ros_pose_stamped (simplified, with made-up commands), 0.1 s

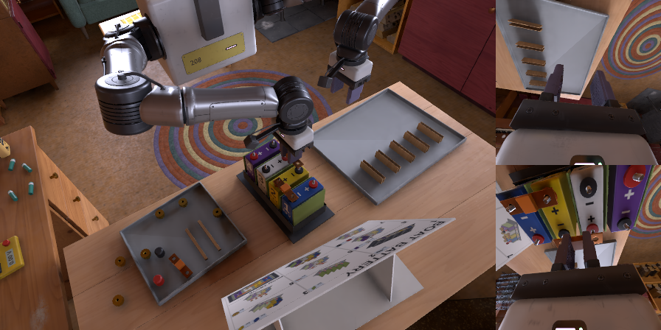R 523 -4 162, 0 0 -100, -100 -7 0, 17. L 457 207 208, 0 0 -100, -100 -9 0, 47. Base. Camera 954 -294 799, -57 23 -79, 48 87 -10
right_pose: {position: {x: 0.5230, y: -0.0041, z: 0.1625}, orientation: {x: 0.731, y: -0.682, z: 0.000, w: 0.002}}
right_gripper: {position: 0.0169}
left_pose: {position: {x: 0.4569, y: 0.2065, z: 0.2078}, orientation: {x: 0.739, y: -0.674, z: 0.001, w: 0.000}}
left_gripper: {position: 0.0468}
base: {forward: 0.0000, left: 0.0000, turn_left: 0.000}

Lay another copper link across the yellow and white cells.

right_pose: {position: {x: 0.5238, y: -0.0017, z: 0.1605}, orientation: {x: 0.734, y: -0.679, z: 0.000, w: 0.000}}
right_gripper: {position: 0.0000}
left_pose: {position: {x: 0.4571, y: 0.2061, z: 0.2080}, orientation: {x: 0.739, y: -0.674, z: 0.001, w: 0.001}}
base: {forward: 0.0001, left: 0.0000, turn_left: 0.000}
